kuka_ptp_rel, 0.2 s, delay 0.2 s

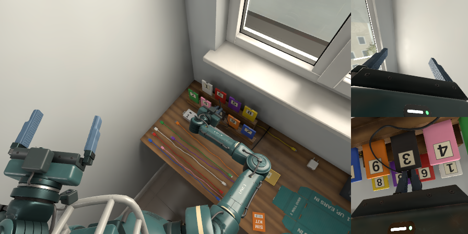R joints 59 48 -75 92 14 -87 98, 587 -389 168, 54 -62 -56, 75 66 0, 11. L joints 148 17 -63 98 -110 100 -122, 323 -1 802, 97 -20 -11, 22 95 21, 110. Torso joints 489. Base. Camera 120 -249 1142, 43 8 -90, -13 -98 -15

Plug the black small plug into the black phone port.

R: PTP_REL {A1 0.01, A2 -0.05, A3 0.01, A4 0.06, A5 0.00, A6 -0.11, A7 0.03}
R: GRIP(21.3)
